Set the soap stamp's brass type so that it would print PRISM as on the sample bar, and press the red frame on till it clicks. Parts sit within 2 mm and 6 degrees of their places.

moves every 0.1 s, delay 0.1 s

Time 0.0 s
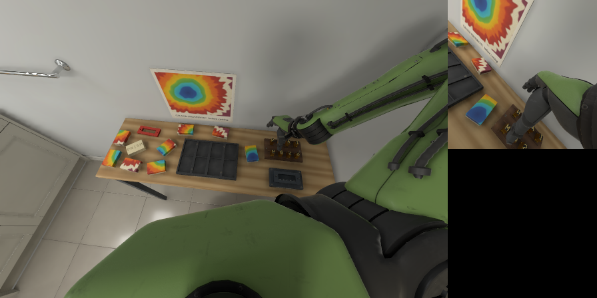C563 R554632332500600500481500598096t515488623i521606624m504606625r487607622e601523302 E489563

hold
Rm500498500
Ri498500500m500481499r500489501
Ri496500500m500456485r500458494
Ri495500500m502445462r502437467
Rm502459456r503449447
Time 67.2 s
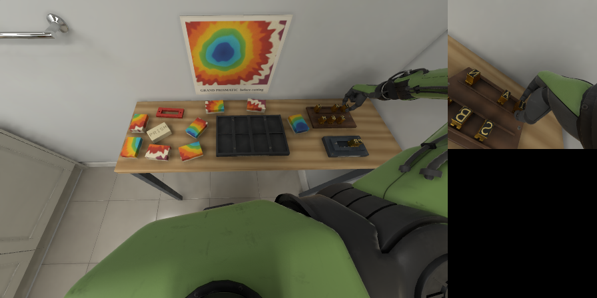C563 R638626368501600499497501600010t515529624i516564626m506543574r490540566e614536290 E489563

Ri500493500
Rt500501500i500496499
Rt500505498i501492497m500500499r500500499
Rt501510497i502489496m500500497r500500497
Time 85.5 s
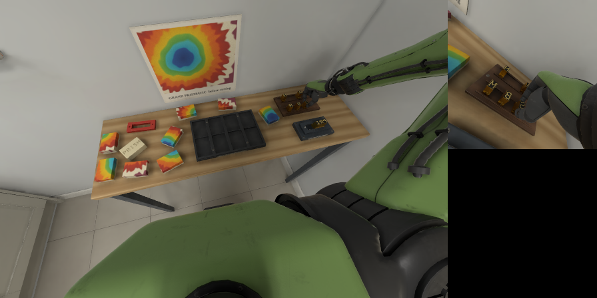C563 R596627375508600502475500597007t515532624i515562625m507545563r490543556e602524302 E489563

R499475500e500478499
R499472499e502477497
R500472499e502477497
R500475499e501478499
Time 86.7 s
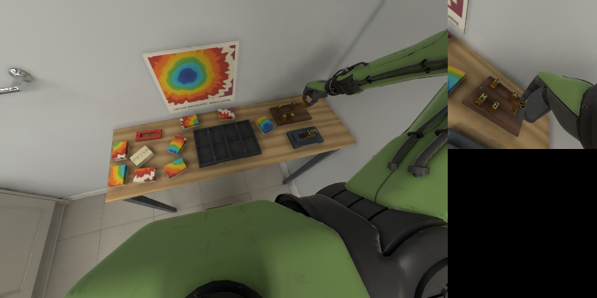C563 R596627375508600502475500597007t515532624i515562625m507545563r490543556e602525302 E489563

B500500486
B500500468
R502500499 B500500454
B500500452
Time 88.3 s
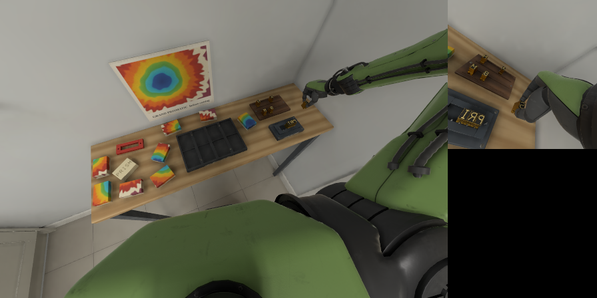C563 R593628373508600502473500596007t515532624i515562625m507545563r490543556e602525301 E489563

R463498478503493502500
R463502472502493501500
R469509468500493500500
R480513471498495499500
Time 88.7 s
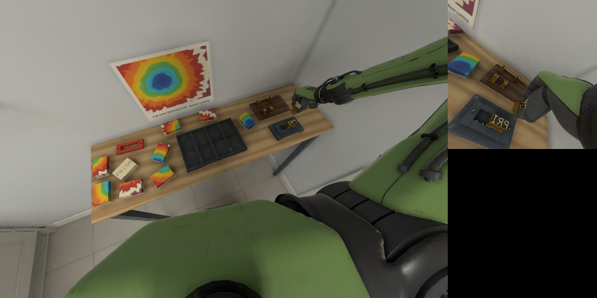C563 R579629363506600506464497593007t515532624i515562625m507545563r490543556e606524297 E489563

R490513479498498499500
R496509488
R498504496499499500500
hold
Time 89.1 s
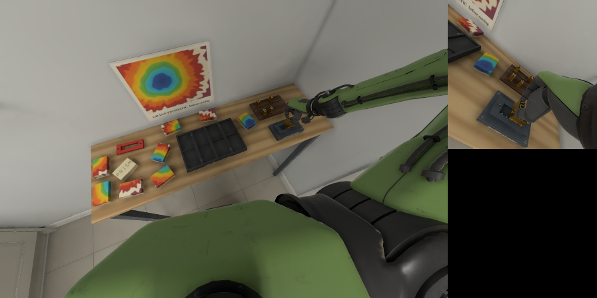C563 R575633355507600504461499592007t515532624i515562625m507545563r490543556e607526297 E489563

hold
R500499501
R501499501500500501500
R501498501
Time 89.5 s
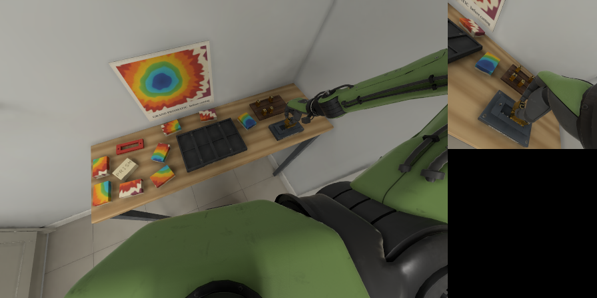C563 R575633355507600504460499592007t515532624i515562625m507545563r490543556e607526297 E489563

R500498501
hold
hold
hold
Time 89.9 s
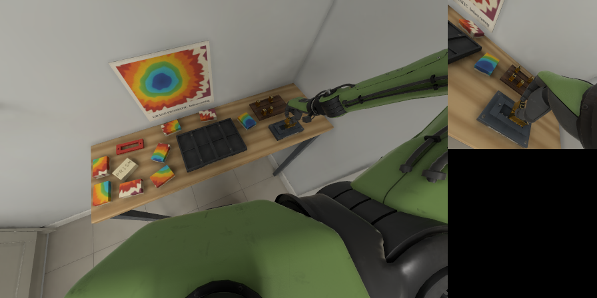C563 R575633356506600504460499592007t515532624i515562625m507545563r490543556e607526296 E489563

hold
R500500500
R500505500e500505500
R500513500e500514500
R499519500e500519500
R499520500e500521500
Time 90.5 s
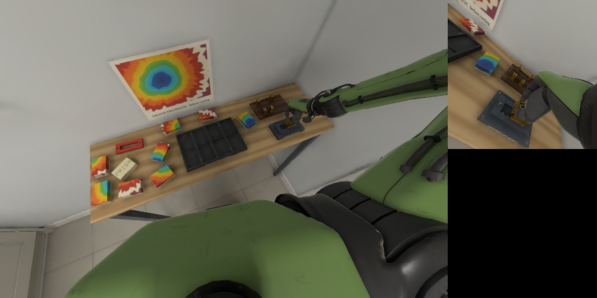C563 R575633355507600504460499592007t515532624i515562625m507545563r490543556e607527296 E489563

R499515501e500516500
R500507500e500508500
R500501500e500502500
hold
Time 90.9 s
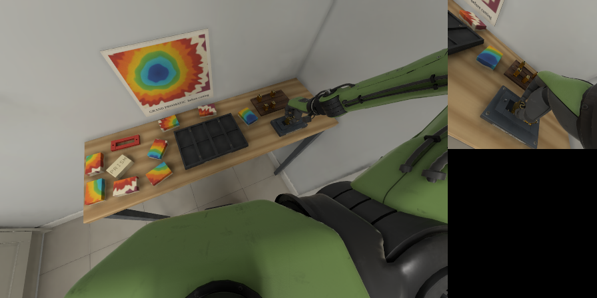C563 R575633356506600504460499592007t515532624i515562625m507545563r490543556e607526297 E489563

hold
hold
R500502500
R499504500
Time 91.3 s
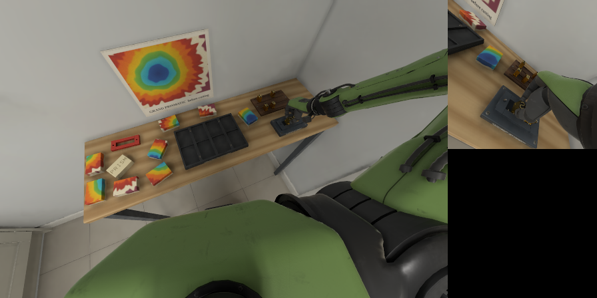C563 R575633356507600504460499592007t515532624i515562625m507545563r490543556e607526297 E489563

R499504500
hold
R500500500
hold
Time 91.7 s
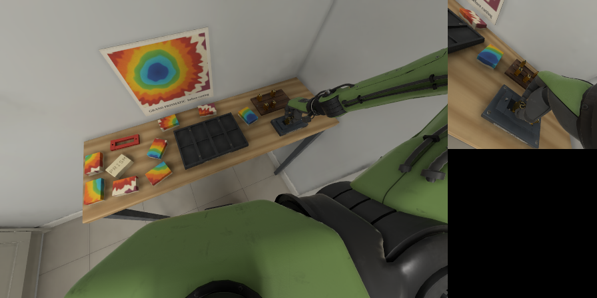C563 R575633355507600503460499592007t515532624i515562625m507545563r490543556e606526297 E489563

hold
Rt501505499i501495499
Rt500499500i500499500
Rt500499500i500501500
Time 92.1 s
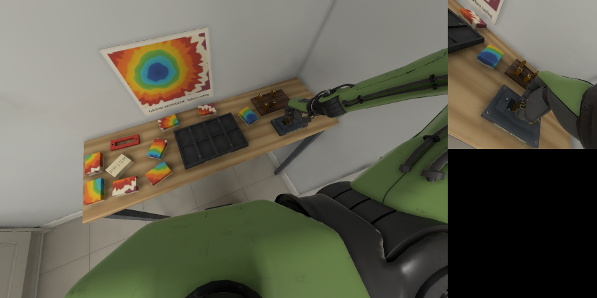C563 R575633355507600504460499592009t515530624i515563626m507545563r490543556e607526297 E489563

Rt500497500i500503500
Rt500497500i500504500
Rt500495500i500505500m500500502r500499502
Rr500499505
Rm500498508r500499505
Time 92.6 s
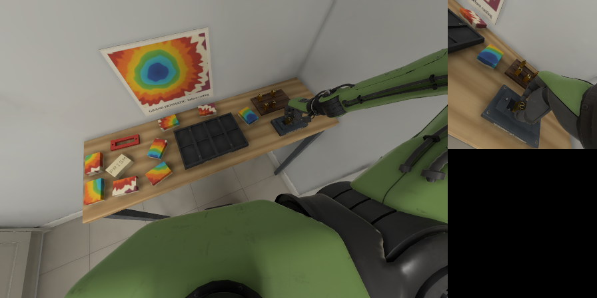C563 R575633356507600504460499592015t515526624i515567626m507545564r490542558e607526297 E489563

Rm499498508r500499506
Rm499499507r500499505
Rm500500502
Rm500501502
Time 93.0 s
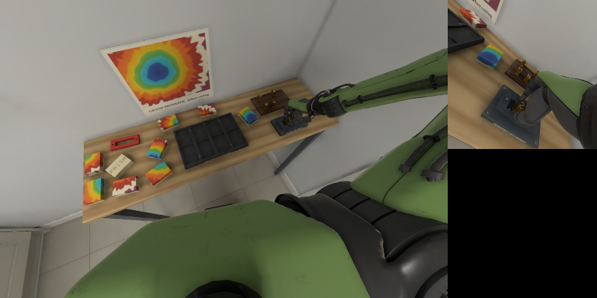C563 R575633355507600504460499592017t515525624i516569626m506543573r490540565e607526297 E489563

hold
hold
R500497500503500501500
R500491499507499503500
R500486502508500504500
